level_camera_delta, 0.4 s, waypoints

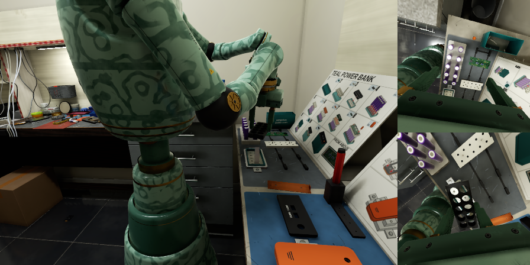R 191 221 652, -3 100 6, 87 5 -49, 46. L 245 158 889, 1 100 0, 99 -1 -14, 110. Base. Camera 338, -2 33 94, 100 6 0

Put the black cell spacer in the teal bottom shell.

R489550509501460501491 L500500500 B500500500
